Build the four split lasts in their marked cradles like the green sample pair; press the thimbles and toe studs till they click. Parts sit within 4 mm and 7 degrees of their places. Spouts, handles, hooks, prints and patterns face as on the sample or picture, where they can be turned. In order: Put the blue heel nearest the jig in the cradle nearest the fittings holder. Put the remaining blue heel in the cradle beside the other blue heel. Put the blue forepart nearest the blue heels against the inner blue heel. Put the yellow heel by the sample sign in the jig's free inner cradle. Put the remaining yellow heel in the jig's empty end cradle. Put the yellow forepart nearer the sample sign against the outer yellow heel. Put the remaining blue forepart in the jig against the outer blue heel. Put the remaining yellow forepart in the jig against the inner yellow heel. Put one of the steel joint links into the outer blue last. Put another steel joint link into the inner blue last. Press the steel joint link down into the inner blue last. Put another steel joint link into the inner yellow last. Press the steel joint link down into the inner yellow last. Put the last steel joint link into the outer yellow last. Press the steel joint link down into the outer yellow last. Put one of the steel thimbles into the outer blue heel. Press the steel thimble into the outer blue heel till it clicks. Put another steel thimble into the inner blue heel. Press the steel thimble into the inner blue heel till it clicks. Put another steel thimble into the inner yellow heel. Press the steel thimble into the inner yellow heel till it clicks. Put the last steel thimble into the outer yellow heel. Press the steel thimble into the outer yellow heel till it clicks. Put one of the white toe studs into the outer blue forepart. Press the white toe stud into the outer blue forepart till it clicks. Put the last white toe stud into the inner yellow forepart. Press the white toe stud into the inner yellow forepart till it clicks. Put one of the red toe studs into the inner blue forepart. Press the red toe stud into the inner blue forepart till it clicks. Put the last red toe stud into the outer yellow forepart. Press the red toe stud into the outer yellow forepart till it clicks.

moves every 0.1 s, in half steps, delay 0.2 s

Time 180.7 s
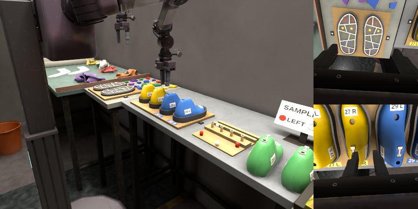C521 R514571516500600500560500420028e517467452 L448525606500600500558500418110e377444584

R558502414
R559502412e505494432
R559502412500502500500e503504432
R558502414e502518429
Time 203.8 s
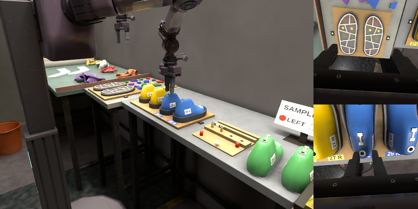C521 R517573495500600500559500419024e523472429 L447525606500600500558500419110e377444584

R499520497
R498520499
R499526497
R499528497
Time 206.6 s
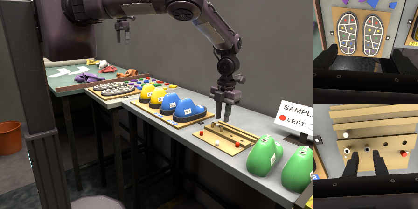C521 R567588442500600500558500419028e518481399 L448525605500600500558500418110e377444584

hold
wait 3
R496498500
hold
R496496500
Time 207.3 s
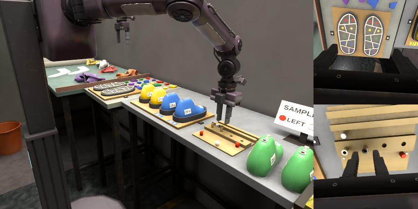C521 R567588442500600500558500419028e518481399 L448525605500600500558500419110e377444584

hold
hold
R498506499
R496514498
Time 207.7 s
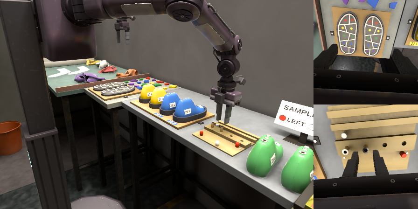C521 R567588442500600500558500419028e518481399 L448525605500600500558500419110e377444584

R496522498
R496524498
R496520498
R497514501
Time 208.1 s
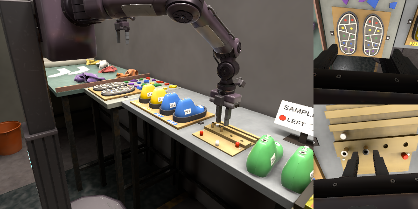C521 R567591442500600500558500419028e518482400 L448525605500600500558500419110e377444584

hold
R498500499
R498498499500500500472
hold
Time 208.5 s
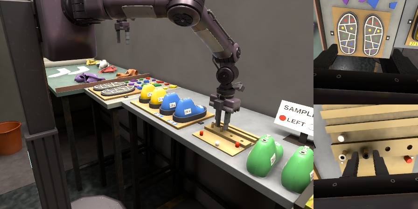C521 R566595442500600500558500419028e519484401 L448525605500600500558500419110e377444584

hold
hold
hold
hold
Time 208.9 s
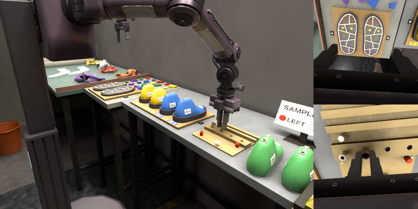C521 R566595442500600500558500419014e519484401 L448525605500600500558500419110e377444584

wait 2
R496486500
R494470504
R484450517
R470436531
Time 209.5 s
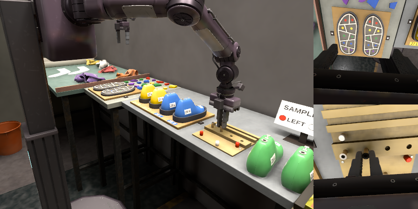C521 R566593442500600500558500419013e518484401 L448525605500600500558500419110e377444584

R461426540
R455424550
R450430557
R444440561e507476520
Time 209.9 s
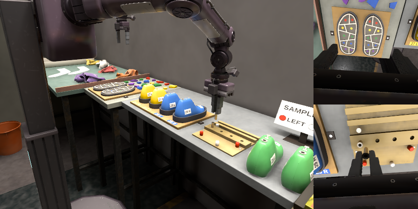C521 R560579449500600500558500419013e517479397 L448525605500600500558500419110e377444584

R439452567e510480528
R436462573e513484540
R434472574e515484547
R433480576e515480556
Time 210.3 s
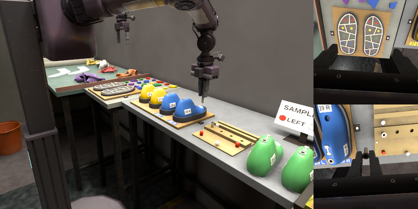C521 R548567463500600500558500419013e518474399 L448525605500600500558500419110e377444584

R431484575e514478565
R433486576e512482568
R432490578e511490572
R430496577e507486577
